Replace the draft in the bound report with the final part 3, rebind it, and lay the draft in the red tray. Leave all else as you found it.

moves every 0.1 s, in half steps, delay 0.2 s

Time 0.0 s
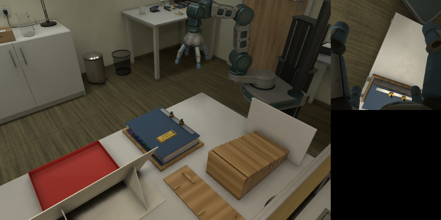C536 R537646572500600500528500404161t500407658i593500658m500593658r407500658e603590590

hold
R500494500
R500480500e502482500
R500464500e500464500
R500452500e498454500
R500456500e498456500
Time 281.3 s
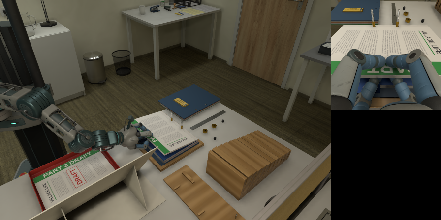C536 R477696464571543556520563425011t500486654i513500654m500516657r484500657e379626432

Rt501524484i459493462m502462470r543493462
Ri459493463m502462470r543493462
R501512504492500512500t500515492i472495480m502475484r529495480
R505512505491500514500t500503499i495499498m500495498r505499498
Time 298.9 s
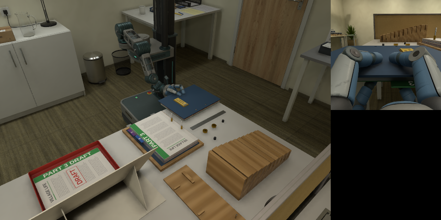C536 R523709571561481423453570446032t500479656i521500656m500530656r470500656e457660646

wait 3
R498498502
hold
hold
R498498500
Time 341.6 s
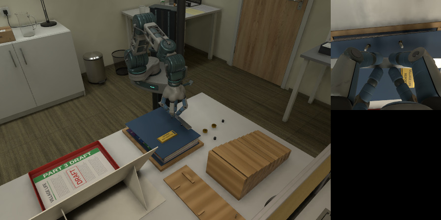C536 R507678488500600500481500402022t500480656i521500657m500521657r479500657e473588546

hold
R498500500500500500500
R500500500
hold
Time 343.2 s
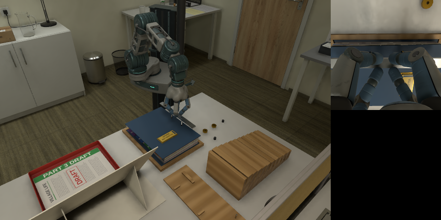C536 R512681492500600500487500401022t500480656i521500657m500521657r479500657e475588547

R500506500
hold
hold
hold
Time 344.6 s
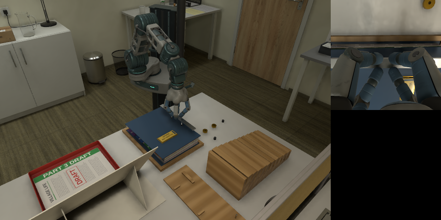C536 R512685492501600500487500401022t500480656i521500657m500521657r479500657e475589546

R500510500
R500510500
R500510500
R500510500e497508496
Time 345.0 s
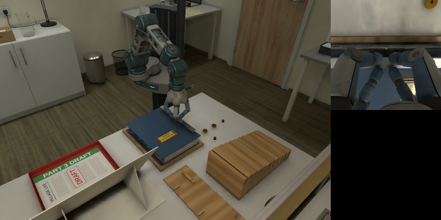C536 R512687492500600500487500401022t500480656i521500657m500521657r479500657e476589546

R500510500
R498510500
R500510502
R500510502
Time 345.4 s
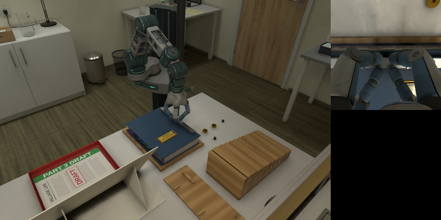C536 R512689492500600500487500401022t500480656i521500657m500521657r479500657e476591545

R500510500
R500510500
R500508500
R500500500
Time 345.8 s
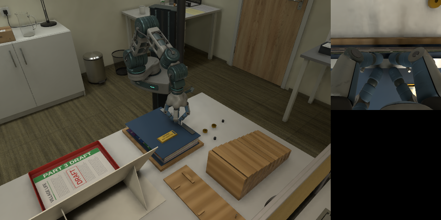C536 R512692492500600500487500401022t500480656i521500657m500520657r479500657e476591544

hold
hold
hold
hold
hold
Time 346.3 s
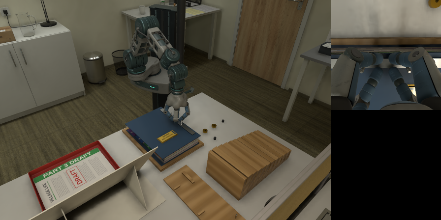C536 R512692492500600500487500401022t500480656i521500657m500520657r479500657e476591544

hold
Rt500524485i463500473m500463472r536500473
Rt500503495i489500491m500488491r511500491
Rt500484501i514500500m500514500r486500500
Rt500480502i520500501m500520501r481500501
Rt500478503i523500503m500523502r477500503
Rt500491501i513500502m500513501r487500502
Ri504500500m500504500r496500500
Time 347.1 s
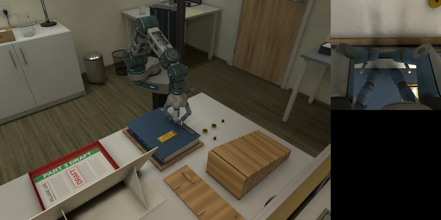C536 R512692492501600500487500401055t500462657i536500657m500536657r464500657e476591544

Rt500502500i499500500
R500496500r501500500
R500492500
R500484500500498500500
R502476500t500503500i497500500m500497500r503500500
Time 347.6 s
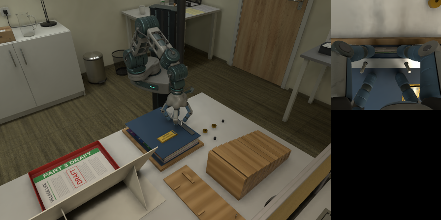C536 R512691492501600500487500401061t500460657i540500657m500540657r460500657e476591544

R510466498500492500500t500505500i495500500m500495500r505500500
R518458497500486500500
R527458493500478500500t500503499i496500499m500496499r504500499
R535464489500470502500t500511496i483500494m500484494r516500494
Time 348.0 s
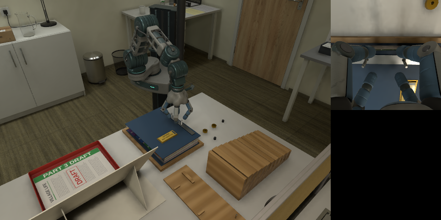C536 R513686491501600500491500400055t500464657i537500657m500537657r463500657e476590546

R542476488500466502500t500501500i499500500m500499500r501500500
R544488487500464500500t500498501i502500501
R544496487500464500500m500507503r493500503
R544500487500464500500
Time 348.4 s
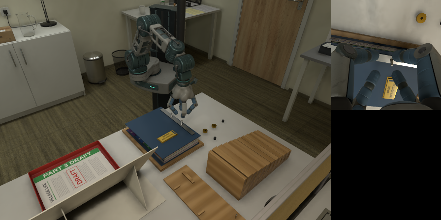C536 R520679490500600500509500400038t500471655i527500655m500528654r473500654e479590545

R546504487500464500500
R544510487500462500500
R542516488500462500500
R544520487500464500500
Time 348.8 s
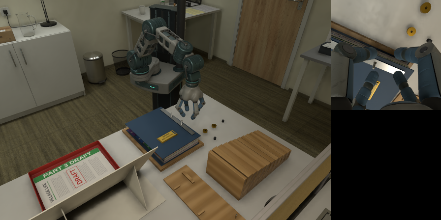C536 R529679487500600500535500406050t500465657i534500657m500534657r466500657e486594541

R544524487498464500500
R544528487498464498500
R545530489500464498500
R544528487500464500500
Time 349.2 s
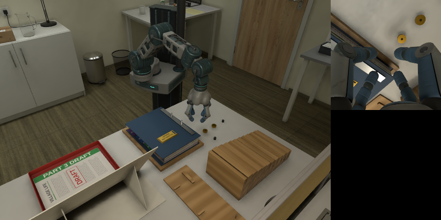C536 R538683484499600501559501419050t500465657i534500657m500534657r466500657e494599537

R540526488498466500500
R535522491498472500500
R523516493500480498500
R515510495500486498500
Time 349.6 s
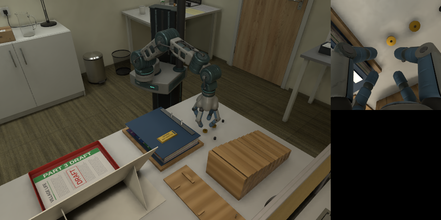C536 R549690482499600500580501439050t500465657i534500657m500534657r466500657e503606533

R507504497
hold
hold
hold
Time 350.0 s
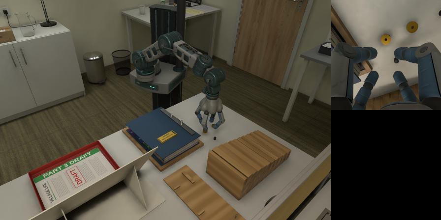C536 R551691481500600500584500446050t500465657i534500657m500534657r466500657e505607532

hold
R499504504
R498510509
R495520517
R494528524
R495534527
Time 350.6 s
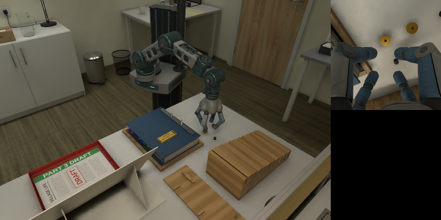C536 R551692481500600500584500446050t500465657i534500657m500534657r466500657e504607533

R495538525
R494538520
R497536515
R500532508
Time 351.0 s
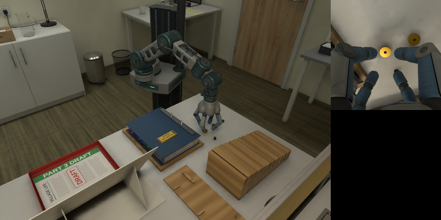C536 R550699487500600500584500446050t500465657i534500657m500534657r466500657e503607534

R498526502
R498518498
R500512500
R500508500
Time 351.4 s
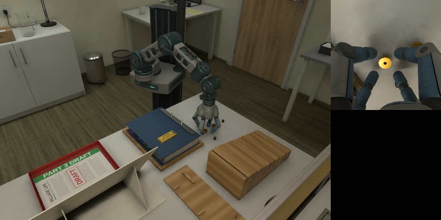C536 R550706488500600500584500446050t500465657i534500657m500534657r466500657e504608534

hold
hold
Rt500505500i495500500m500495500r506500500
Rt500511500i489500500m500488500r512500500
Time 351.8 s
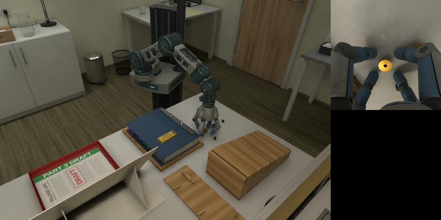C536 R550708488500600500584500446050t500465657i534500657m500534657r466500657e504609534

Rt500512500i489500500r512500500
Rt500512500i488500500m500488500r512500500
Rt500501499i498500499m500498499r502500499
Rt500506497i491500496m500491496r510500496
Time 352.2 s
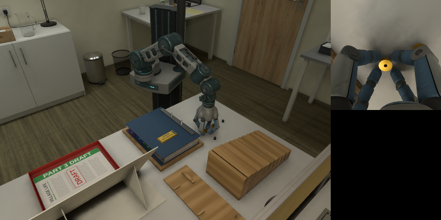C536 R550708488500600500584500446030t500476657i525500657m500525657r476500657e504609534

Rt500510495i485500492m500484492r516500492
Rt500513495i480500491m500480491r520500491
Rt500511495i481500491m500482491r518500491
Rt500511495m500482491r518500491
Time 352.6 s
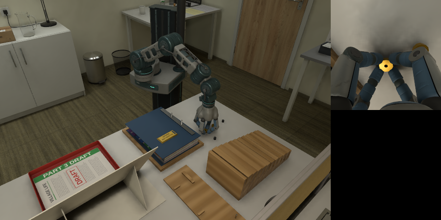C536 R550708488500600500584500446021t500480656i521500656m500520656r481500656e504609534

Rr519500490
Ri481500490m500481490
Rr519500489
Rt500512494r520500489
R500498500i480500489
R500496500
R500490500
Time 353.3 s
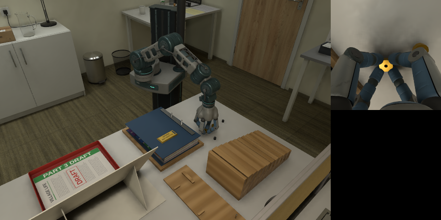C536 R550708488500600500584500446020t500481656i520500656m500519656r481500656e504609534

R498482502500498500500
R493474503500494502500
R485466505500488502500
R476460505500480500500
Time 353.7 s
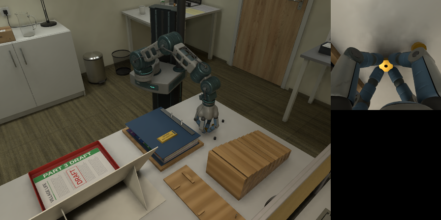C536 R550705489500600500585500447020t500481656i520500656m500519656r481500656e504608534

R467456508500474500500
R461454512500468500500
R458454512500464500500
R456454513500462500500
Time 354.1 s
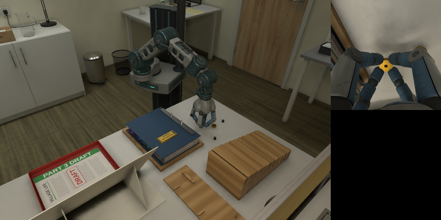C536 R544697490500600500592500461020t500481656i520500656m500519656r481500656e499603537

R456454513502464502500
R457454510502464502500
R457456510500464500500
R455462511500464500500
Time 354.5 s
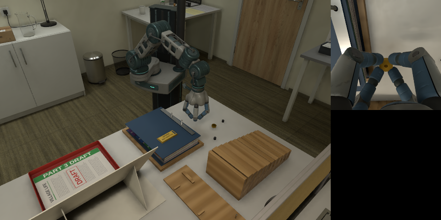C536 R535687492500600500599500487020t500481656i520500656m500519656r481500656e490597541

R456470513500462502500
R458478512502462502500
R456484513502464500500
R456492513500464500500
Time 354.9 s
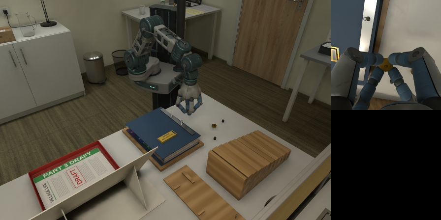C536 R526680495500600500599500514020t500481656i520500656m500519656r481500656e482592546

R455496511500464500500
R459498510500466502500
R463498509500470502500
R473500507500476500500e476502511
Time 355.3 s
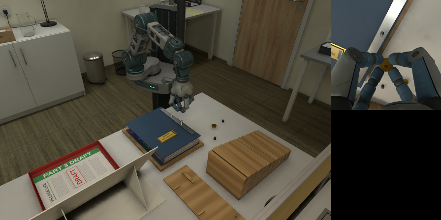C536 R517679497500600500592500540020t500481656i520500656m500519656r481500656e475589550

R483500505500484500500
R488500502
hold
R498500500502500500500
